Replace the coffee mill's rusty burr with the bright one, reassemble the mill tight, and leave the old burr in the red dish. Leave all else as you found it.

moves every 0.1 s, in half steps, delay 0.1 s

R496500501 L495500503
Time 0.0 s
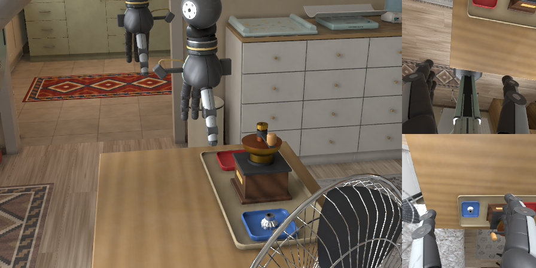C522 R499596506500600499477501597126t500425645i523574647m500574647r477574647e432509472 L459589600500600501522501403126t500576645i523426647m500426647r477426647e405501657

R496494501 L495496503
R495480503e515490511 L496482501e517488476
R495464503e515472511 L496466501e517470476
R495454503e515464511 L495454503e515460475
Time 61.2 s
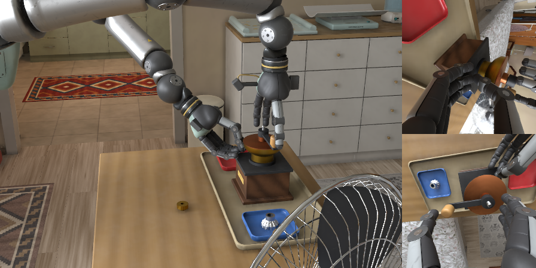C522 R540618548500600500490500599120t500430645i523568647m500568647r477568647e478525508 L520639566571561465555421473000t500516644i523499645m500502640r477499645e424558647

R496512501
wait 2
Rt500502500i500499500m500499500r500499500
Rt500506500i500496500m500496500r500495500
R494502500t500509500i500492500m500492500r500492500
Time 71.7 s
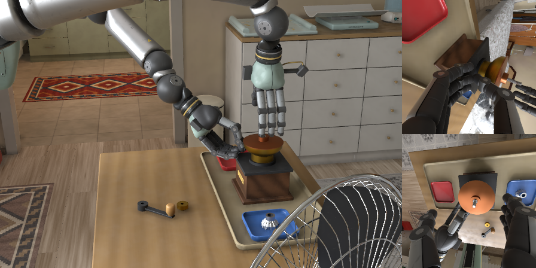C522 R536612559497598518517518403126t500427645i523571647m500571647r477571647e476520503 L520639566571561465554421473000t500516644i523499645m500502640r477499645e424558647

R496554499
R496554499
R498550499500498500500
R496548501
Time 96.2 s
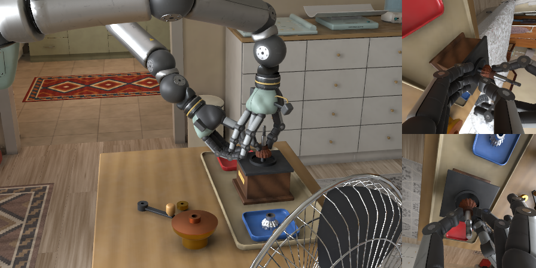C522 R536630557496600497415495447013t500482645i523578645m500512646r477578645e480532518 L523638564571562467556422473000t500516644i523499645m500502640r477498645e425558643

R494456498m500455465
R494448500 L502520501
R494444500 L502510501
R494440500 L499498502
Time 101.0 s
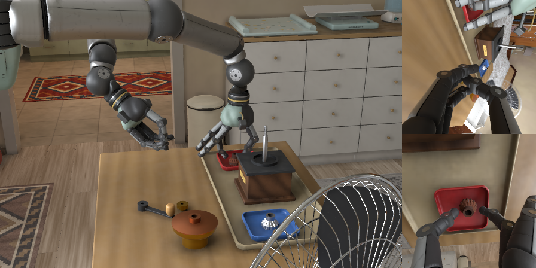C522 R522653598495600499401495484039t500471645i523602630m500527647r477602630e472550551 L474635572572562467556421474000t500498639i523507641m500489648r477507641e415553669

Lt500508503i500493503r500493503
Ri500502498
Lt500497498i500502499m500505498r500502499
R487498494 Lt500484490i500509495m500512494r500509495
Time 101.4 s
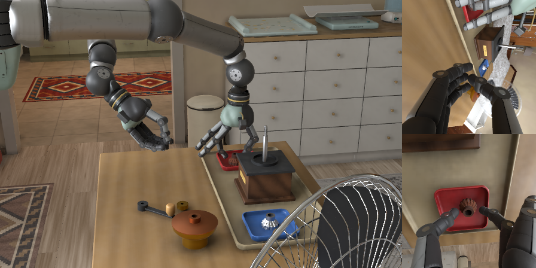C522 R522653598495600499401495484038t500471645i523601631m500527647r477602629e472550551 L474635572572562467556421474000t500507642i523498646m500492648r477498646e415553669

Lt500473481i500515492m500518491r500516492
R489498494 Lt500479486i500511494m500515492r500511494
Lt500489493i500502499m500513494r500502499
Lt500498498i500495503m500511496r500494503
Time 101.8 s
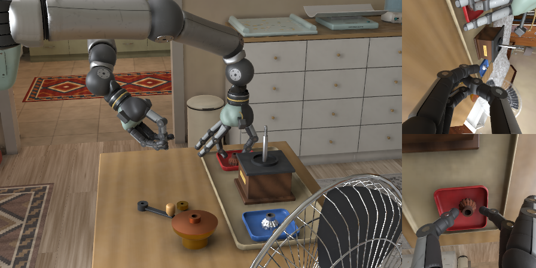C522 R522653598495600499401495484038t500471645i523601631m500527647r477602629e473550550 L474635572572562467556421474000t500497637i523510639m500490648r477511639e415553669

Rt500498500m500502500 Lt500504501i500491505m500508498r500491505
Lt500509504i500490506m500504500r500490506
R489498494t500501500m500499500 Lt500510504i500492504m500502500r500492504
R489488494t500501500m500499500
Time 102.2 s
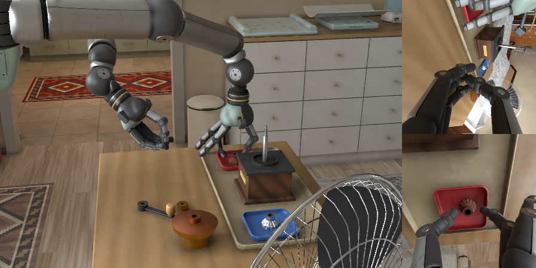C522 R522653598495600499401495484041t500470645i523601631m500529647r477602629e473550550 L474635572572562467556421474000t500503639i523501645m500491648r477501645e415553669

R491474495 Lt500504502
R492450491500498500500 Lt500489495i500505497m500508496r500505497
R494428485500494500500 Lt500476486i500512493m500516492r500512493
R499420470499484502500 Lt500471481i500516491m500519490r500516491
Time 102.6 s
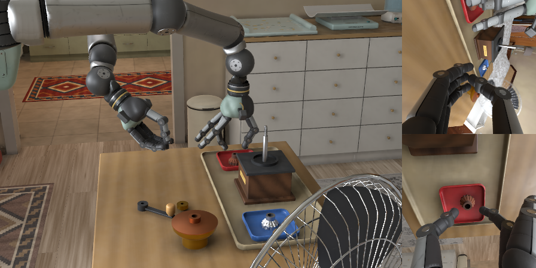C522 R522645597496600499402496482039t500471645i523601631m500528647r477602629e474545548 L474635572572562467556421474000t500505640i523501644m500493647r477501644e415553669

R506418458499474502500 Lt500480487i500508496m500516492r500509496
R511422449500468500500 Lt500491494i500500501m500514494r500500501
R512424445500464500500 Lt500498498i500493504m500512496r500493504
R513424441498462499500 Lt500504501i500491505m500509497r500491505
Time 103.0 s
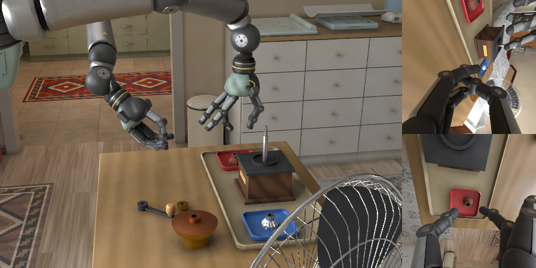C522 R525627588496600499407496462039t500471645i523601631m500528647r477602629e476532539 L474635572572562467556421474000t500497637i523510640m500489648r477510640e415553669

R511428442497464501500 Lt500509503i500490505m500505499r500490505
R510436438499464502500 Lt500512505i500490505m500502500r500490505
R510448434500464500500 Li500493503
R511462423500464500500 Lt500503500i500498501m500502499r500497501
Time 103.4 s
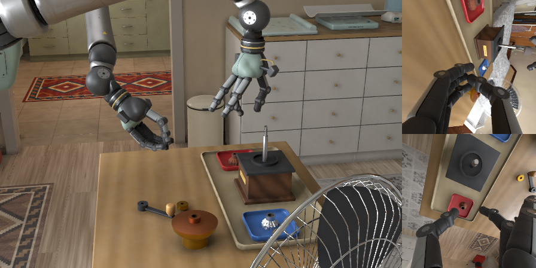C522 R530611575497600498422496438039t500471645i523601631m500528647r477602629e476520529 L474635572572562467556421474000t500507642i523499646m500491648r477499646e415553669

R512476415498464499500 Lt500487493i500506497m500510496r500506497
R511488411498464499500 Lt500474485i500513493m500517492r500514493
R509498410499464502500 Lt500470480i500516491m500519490r500516491
R508508408499464502500 Lt500479486i500509495m500516492r500509495
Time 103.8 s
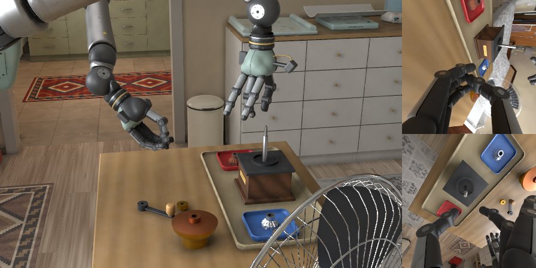C522 R533607556498600497442496418039t500471645i523601631m500528647r477602629e475513516 L474635572572562467556421474000t500501639i523505642m500492648r477506642e415553669

R507518411500464500500e506524458 Lt500489493i500500501m500515493r500499500
R502532418498464499500e508540456 Lt500497498i500493504m500513495r500493504
R499546422498462499500e511550461 Lt500503501i500491505m500509497r500491505
R496560431500464500500e511558466 Lt500509503i500490505m500506499r500490505
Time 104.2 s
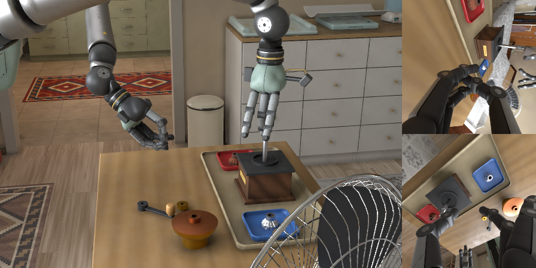C522 R536612538499600496467496406039t500471645i523601631m500528647r477602629e475514502 L474634572572562467556421474000t500498638i523507641m500488648r477507641e415552669

R496568435500464500500e511564472 Lt500512504i500490504m500503500r500490504
R494574437498464499500e510568476 Lt500509503i500493503r500493503
R493572441498464499500e507564479 Lt500503500i500497501m500503499r500498501
R493568445500466500500e505558485 Lt500487493i500506497m500510495r500506497
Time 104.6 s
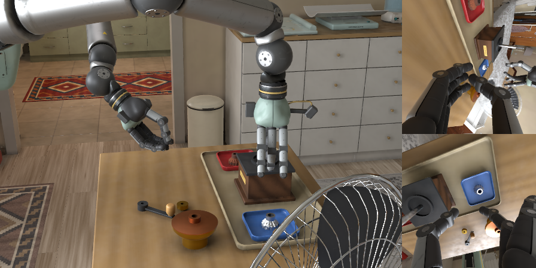C522 R536627523500600495495495400039t500471645i523601631m500528647r477602629e475525491 L474635572571562467556421474000t500509643i523497646m500491649r477497646e415553669

R493560451500470500500e505556491 Lt500474484i500513493m500517491r500513493
R493544464500478500500 Lt500470479i500516491m500519489r500516491
R494526479500488500500 Lt500479487i500509496m500517492r500509496
R494510492501494498500 Lt500490494i500500501m500515494r500500501
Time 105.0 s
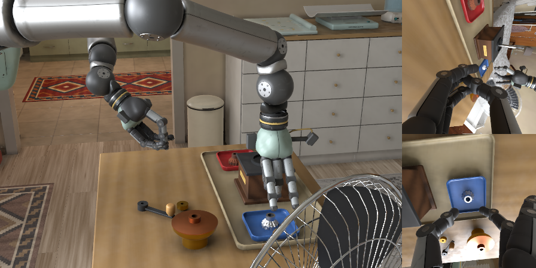C522 R536639514500600496515496401039t500471645i523601631m500528647r477602629e474534484 L474634572572562467556421474000t500496637i523510639m500490648r477510639e415552669

Lt500497498i500494504m500513495r500493504
Lt500503501i500491505m500510497r500491505
Lt500508503i500490505m500506499r500490505
Lt500511505i500490505m500503500r500490505
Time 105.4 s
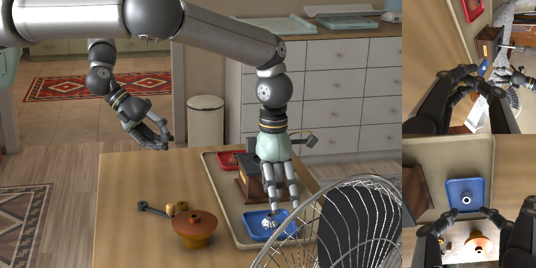C522 R536639513501600496516496401039t500471645i523601631m500528647r477602629e474534483 L474634572572562467556421474000t500500639i523505643m500489649r477505643e415552669

Lt500509503i500493503r500493503
Lt500504500i500497501m500503499r500497501
R494502500 Lt500486492i500507496m500511495r500507496
R493508502 Lt500473483i500514492m500518491r500514492
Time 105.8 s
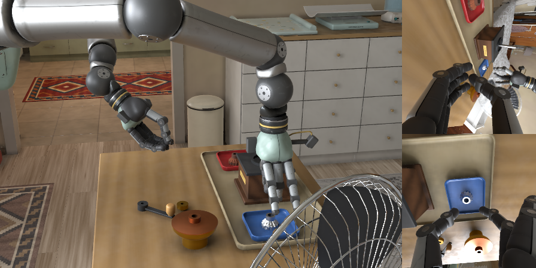C522 R536640513501600496516496401039t500471645i523601631m500528647r477602629e474534483 L474635572572562467556421474000t500508643i523497646m500492648r477497646e415553669

R493516502 Lt500470479i500516491m500519489r500516491
R495530503 Lt500480486i500508496m500517491r500508496
R494542504 Lt500490493i500499501m500516493r500499501
R494546504 Lt500498498i500493504m500514495r500493504
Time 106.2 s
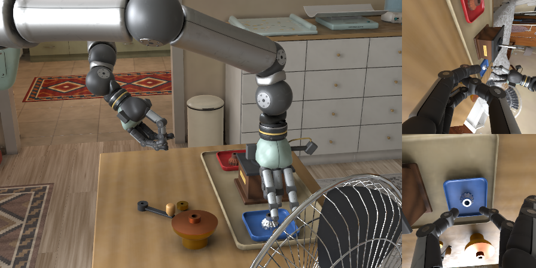C522 R536645513501600496516496401039t500471645i523601631m500528647r477602629e474536484 L474634572572562467556421474000t500495637i523512639m500488648r477511639e415553669

R493542502 Lt500503501i500491505m500510497r500491505
R494530500 Lt500508503i500490505m500507499r500490505
R494518500 Lt500511505i500490505m500503500r500490505
R494510500 Lt500509503i500493503
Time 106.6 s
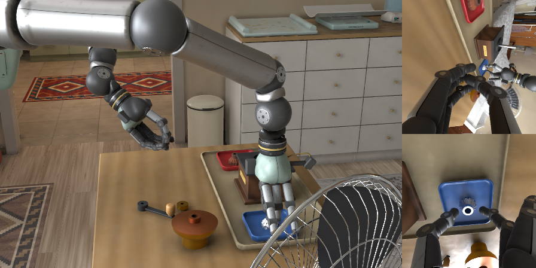C522 R536653514501600496516496401039t500471645i523601631m500528647r477602629e475541487 L474635572572562467556421474000t500502641i523502644m500490649r477502644e415553669

Lt500505500i500497501m500503499r500497501
Lt500487493i500506497m500510495r500506497
Rt500502500i500502498m500498500 Lt500474484i500514493m500517491r500514493
Rt500505500m500494500 Lt500470479i500516491m500520489r500517491
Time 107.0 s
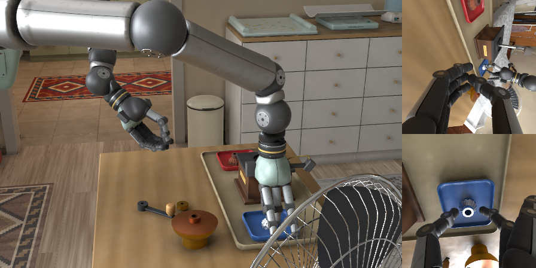C522 R536654514501600496516496401039t500471645i523601631m500527647r477602629e476542487 L474635572572562467556421474000t500504641i523500645m500493648r477500645e415552669

Rt500509500m500491500 Lt500479486i500509495m500517491r500509495
Rt500511500m500489500 Lt500490493i500499500m500516493r500499500
Rt500502499i500502498m500497499 Lt500497498i500493504m500514495r500493504
Rt500506498i500501499m500491497r500497503 Lt500503501i500491505m500510497r500491505
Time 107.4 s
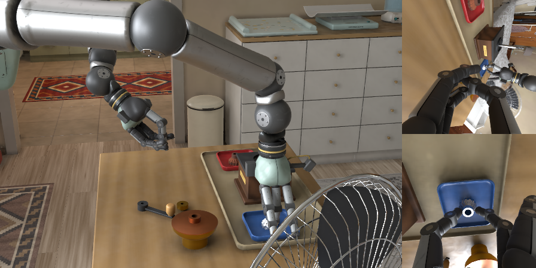C522 R536654514501600496516496401021t500479645i523600631m500518647r477602629e476542487 L474635572572562467556421474000t500496637i523510639m500489649r477510639e415552669

Rt500509497i500497502m500487495r500494505 Lt500508503i500490505m500507498r500490505
Rt500510497i500494504m500485495r500494505 Lt500511505i500490505m500503500r500490505
Ri500494505r500494505 Lt500509503m500502500
Ri500496503r500494505 Lt500504500i500497501m500503499r500497501
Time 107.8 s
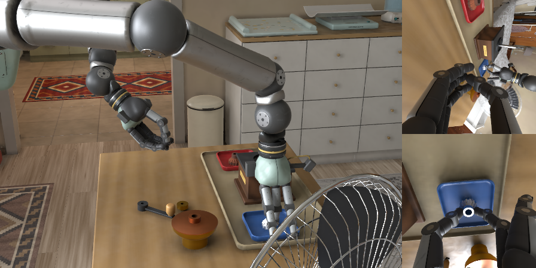C522 R536654514501600496516496401016t500481644i523593637m500515646r477597634e476542487 L474635572572562467556421474000t500505643i523499646m500490649r477499646e415553669

Ri500498501r500493505 Lt500487493i500506497m500510496r500506497
Rr500493505 Lt500474484i500514493m500517491r500514493
Rr500494504 Lt500470479i500517491m500520489r500517491
Ri500502499r500494504 Lt500479486i500509495m500517491r500509495
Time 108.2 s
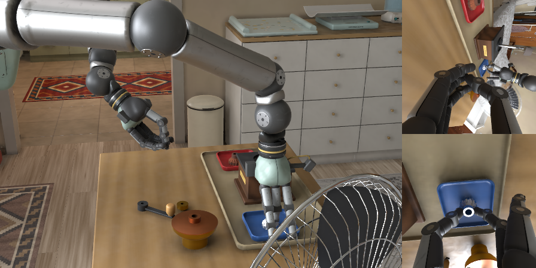C522 R536654514501600496516496401016t500481644i523586642m500515646r477590639e476542487 L474635572572562467556421474000t500500639i523505642m500491648r477505642e415552669

Lt500490493i500500501m500516493r500499500
Lt500498497i500493504m500514495r500493504
R493498502 Lt500503501i500491505m500510497r500491505
Lt500509503i500490504m500506498r500490505
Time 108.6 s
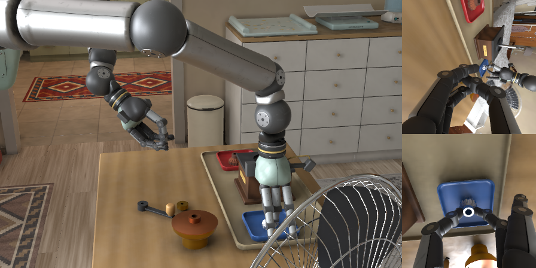C522 R536654514501600496516496401016t500481644i523588641m500515646r477585642e476542487 L474635572572562467556421474000t500497638i523508641m500488649r477507641e415552669

Lt500511505i500490505m500504500r500490505
Li500493503m500502500r500493503
Lt500504500i500497501m500503499r500497501
Lt500486492i500507497m500511495r500507497
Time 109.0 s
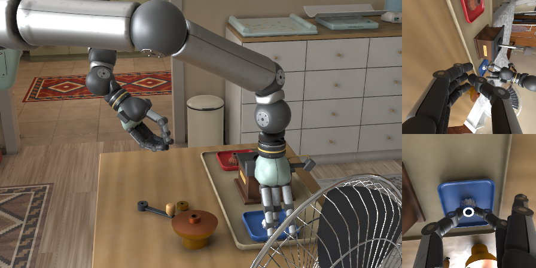C522 R536654514501600496516496401016t500481644i523589640m500515646r477585643e476542487 L474635572572562467556421474000t500508643i523497646m500491649r477497646e415552669

Lt500473483i500514493m500518491r500514493
Lt500470479i500516491m500520489r500516491
R494490500 Lt500480486i500508495m500517491r500509495
R494478500 Lt500490493i500499500m500516493r500499500
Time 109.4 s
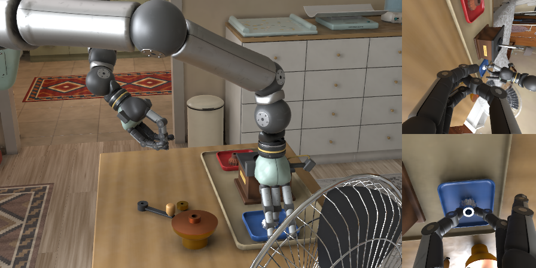C522 R536654514501600496516496401016t500481644i523589640m500515646r477585643e476542487 L474635572572562467556421474000t500496637i523511639m500489648r477510639e415552669

R494466504 Lt500497497i500493504m500513495r500493504
R495452509 Lt500503501i500491506m500510497r500491506
R494438519 Lt500508503i500490505m500507498r500490505
R493424534 Lt500511505i500490505m500504500r500490505
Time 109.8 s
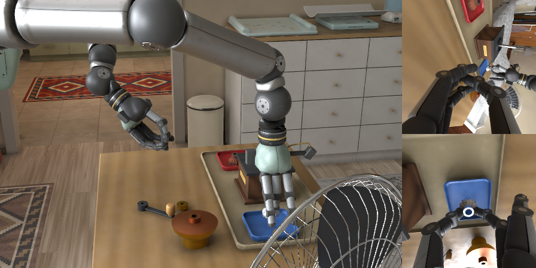C522 R536645515501600496516496401016t500481644i523589640m500515646r477585643e475538485 L474635572572562467556421474000t500500639i523504643m500489649r477505643e415552669

R495414545 Li500493503m500502500r500493503
R494410551 Lt500504500i500497501m500503499r500497501
R494408555 Lt500494496i500503498m500506497r500503498
R494406555 Lt500480489i500510495m500514494r500510495
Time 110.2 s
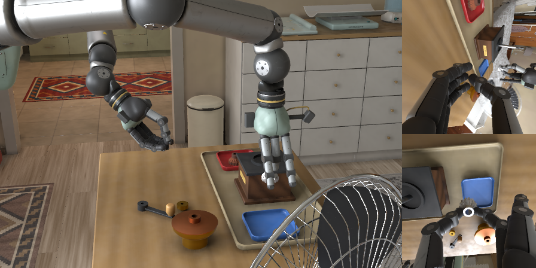C522 R536626525502600496516496401016t500481644i523589640m500515646r477585643e475530487 L474635572572562467556421474000t500508642i523497646m500492648r477497646e415552669

R493410552 Lt500471481i500516492m500519490r500516492
R494408555499500502500e507452574 Lt500478486i500511495m500516492r500511495
R495416559e505452584 Lt500487492i500502499m500514493r500502499
R495428566e502460587 Lt500497497i500495503m500513495r500495503
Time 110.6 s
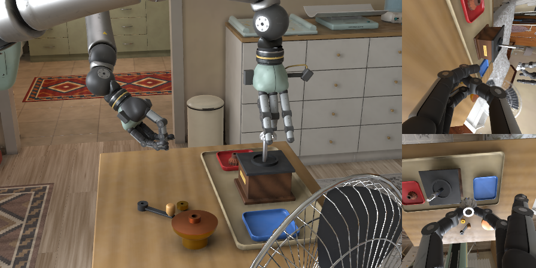C522 R536607536501600496516496401016t500481644i523589640m500515646r477585643e475519496 L474634572572562467556421474000t500496638i523511640m500489649r477511640e415553669

R493450571e505480590 Lt500503501i500491505m500509497r500491505
R495468577e507498593 Lt500508503i500490505m500506499r500490505
R495486566 Lt500508503i500492503m500504499r500492503
R492494548 Lt500507502i500494502m500502499r500494502
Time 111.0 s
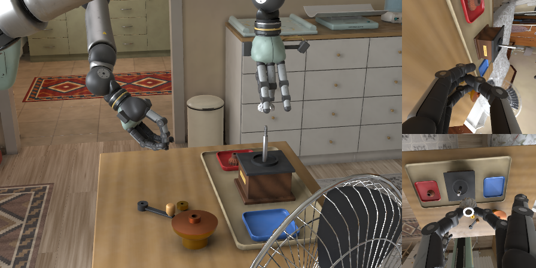C522 R536597552501600495516495401016t500481644i523589640m500515646r477585643e474511510 L474635572572562467556421474000t500503641i523501645m500491649r477501645e415553669

R492500525 Lt500503501i500497501m500503499r500497501
Lt500496498i500502499m500505498r500502499
Lt500483490i500509496m500512495r500509496
Lt500473481i500516492m500518491r500516492
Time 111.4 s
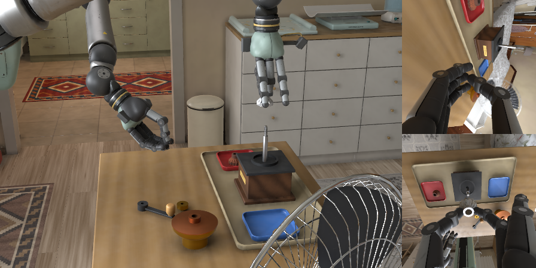C522 R536596557500600495516495401016t500481644i523589640m500515646r477585643e474511517 L474634572572562467556421474000t500505641i523499645m500492648r477499645e415553669

Lt500480485i500511494m500516492r500511494
Lt500490493i500503499m500513494r500503499
Lt500498498i500494503m500511496r500494503
R493502502 Lt500504502i500491505m500508498r500491505
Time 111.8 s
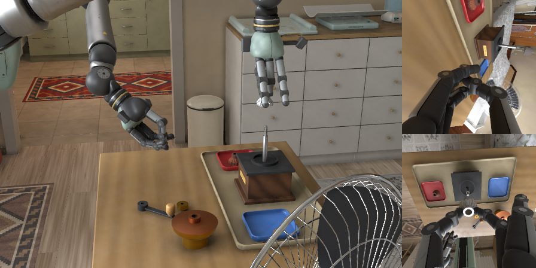C522 R536596557501600495516495401016t500481644i523589640m500515646r477585643e474511516 L474635572572562467556421474000t500497637i523510640m500490649r477510640e415553669

Lt500509504i500490505m500504499r500490505
Lt500509504i500491504m500503500r500491504
hold
Lt500503501i500498501r500498501
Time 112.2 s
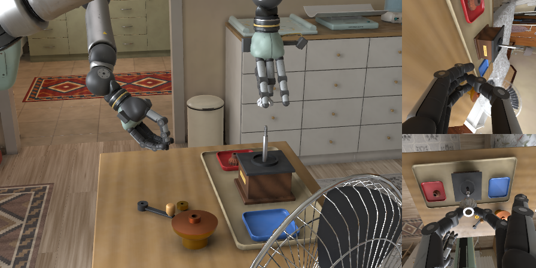C522 R536596557501600495516495401016t500481644i523589640m500515646r477585643e474511517 L474635572572562467556421474000t500506641i523499645m500491649r477499646e415553669

R492502499 Lt500489494i500506497m500509496r500506497
R494514498 Lt500476485i500513493m500516491r500513493
R496528499 Lt500471480i500516491m500520489r500516491
R499546497 Lt500480486i500508495m500517491r500508495
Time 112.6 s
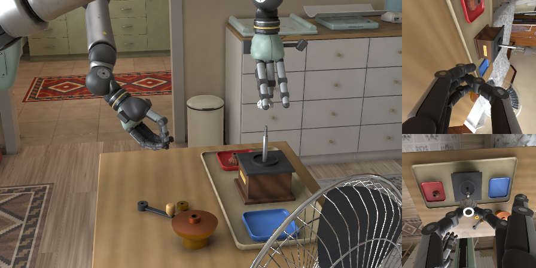C522 R537598557500600495516495401016t500481644i523589640m500515646r477585643e474511517 L474634572572562467556421474000t500500638i523506642m500492648r477506642e415553669

R499560497 Lt500490493i500500501m500515493r500499500
R497558497 Lt500497497i500493504m500513495r500493504
R494546498 Lt500503501i500491505m500510497r500491505
R492534499 Lt500508504i500490505m500506499r500490506
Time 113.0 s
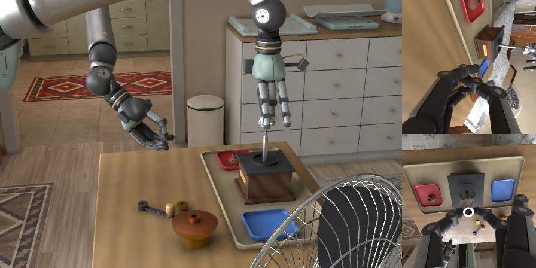C522 R538610557500600495516496401016t500481644i523589640m500515646r477585643e477518517 L474635572571562467556421474000t500497637i523508641m500488649r477507641e415553669

R490526499 Lt500511505i500490505m500503500r500490505
R491514501
Lt500504500i500497501m500503499r500497501
R494500500 Lt500487493i500506497m500510495r500506497
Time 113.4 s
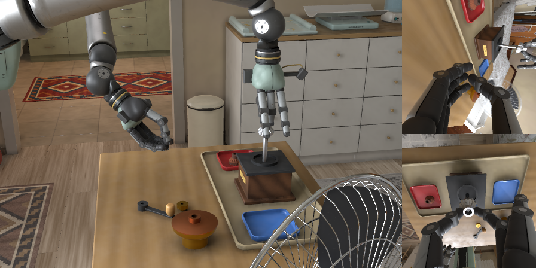C522 R538615557500600496517496401016t500481644i523589640m500515646r477585643e477521516 L474635572572562467556421474000t500508643i523497646m500491649r477497646e415553669

Lt500474485i500513493m500517491r500514493
Lt500470480i500516491m500520489r500517491
Lt500480486i500509495m500517491r500509495
R492500497 Lt500490492i500500501m500516493r500499500
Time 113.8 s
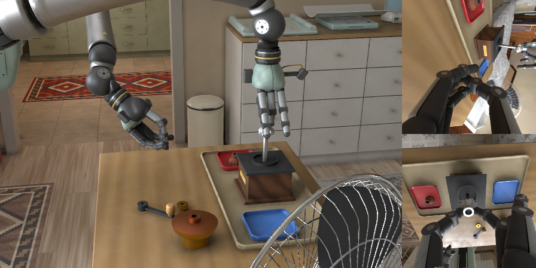C522 R538615557500600496516496401016t500481644i523589640m500515646r477585643e477521517 L474635572572562467556421474000t500496638i523510639m500489648r477511639e415553669

Lt500497497i500493504m500514495r500493504
Lt500503500i500491505m500510497r500491505
Lt500508503i500490505m500507499r500490505
Lt500511505i500490505m500504500r500490505
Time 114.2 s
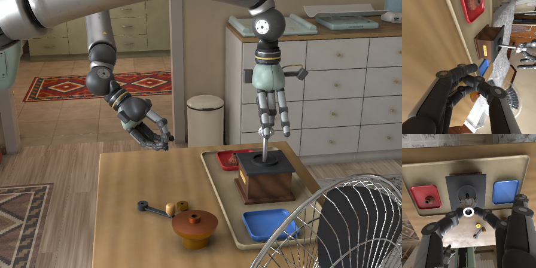C522 R538615557500600496516496401016t500481644i523589640m500515646r477585643e477521516 L474635572572562467556421474000t500500638i523505643m500489649r477505643e415553669

Li500493503m500502500r500493503
Lt500504501i500497501m500503499r500497501
Lt500492496i500504498m500507497r500504498
R492502499 Lt500479488i500511495m500514493r500511495
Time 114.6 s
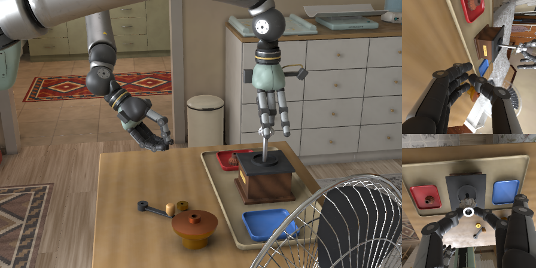C522 R538615557500600496516496401016t500481644i523589640m500515646r477585643e477521516 L474635572572562467556421474000t500508643i523497646m500492649r477497646e415553669

R490508499 Lt500470479i500517491m500520489r500517491
R490514499 Lt500477484i500511494m500517491r500511494
R492518499 Lt500488492i500502499m500515493r500502499
R494530500 Lt500497497i500494503m500513494r500494503
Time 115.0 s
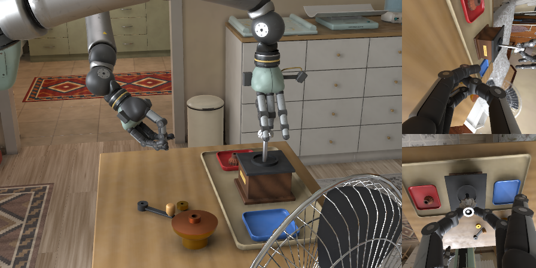C522 R537617557500600496516496401016t500481644i523589640m500515646r477585643e478521516 L474635572572562467556421474000t500496637i523511639m500489649r477511639e415553669

R494548500 Lt500503501i500491505m500510497r500491505
R492558499 Lt500508503i500490505m500507498r500490505
R494556500 Lt500511505i500490505m500504500r500490505
R494546500
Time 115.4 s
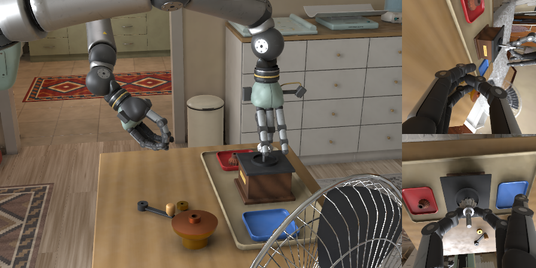C522 R537627557500600496516496401016t500481644i523589640m500515646r477585643e479527517 L474635572572562467556421474000t500502641i523502644m500490649r477502644e415553669

R492534499 Lt500505501i500497501m500503499r500497501
R492518499t500504499m500494498 Lt500494497i500502499m500506497r500502499
Rt500499500m500499500 Lt500479489i500510495m500513493r500510495
Rm500501500 Lt500470480i500516491m500519490r500516491
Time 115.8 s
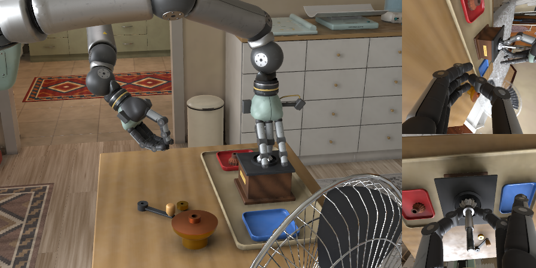C522 R537634557500600496516496401017t500481644i523589640m500516646r477585643e480531518 L474635572572562467556421474000t500506642i523499646m500493648r477499646e415553669

Rt500499500 Lt500477485i500511494m500517492r500511494
R494502498t500499500m500501500 Lt500487491i500502499m500515493r500502499
Rm500501500 Lt500497497i500494503m500513495r500494503
Rt500495500i500501499m500505500r500501499 Lt500503500i500491505m500509497r500491505
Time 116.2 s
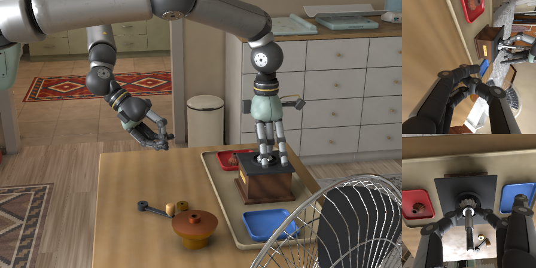C522 R537634557500600496516496401020t500479644i523589640m500517646r477585643e480531517 L474635572572562467556421474000t500497638i523510640m500489649r477510640e415553669

Rt500492500i500507495m500509500r500509494 Lt500508503i500490505m500506499r500490505
Ri500509493r500513491 Lt500508503i500492504m500504499r500492504
Rt500496500i500508494r500514490 Lt500506502
Rm500503500
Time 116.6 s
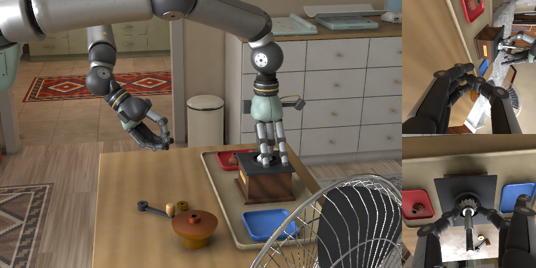C522 R537634557500600496516496401035t500473645i523593637m500525646r477594637e480531517 L474635572572562467556421474000t500504641i523499645m500491649r477499645e415553669

Rt500499500i500504497r500506495 Lt500496498i500502499m500505498r500502499
Rr500504497 Lt500484490i500509495m500512494r500509495
Ri500504497 Lt500474481i500515491m500518490r500515491
Ri500504496 Lt500480486i500511494m500516492r500511494
